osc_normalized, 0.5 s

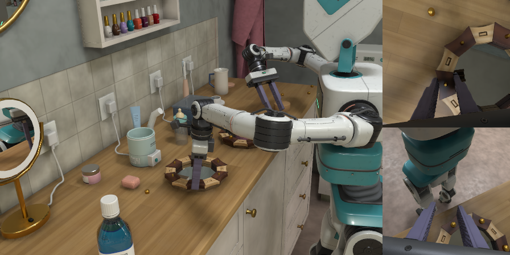R 290 -209 134, -42 49 -76, 76 64 0, 47. L 536 220 30, 14 2 -99, 18 -98 0, 34. Base. Camera 276 1338 715, 21 -90 -39, -98 -21 -5

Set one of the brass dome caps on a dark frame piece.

[0.000, 0.000, 0.000, 0.000, 0.000, 0.000, 0.26, 0.000, 0.000, 0.000, 0.000, 0.000, 0.000, 0.24, 0.000, 0.000, 0.000]
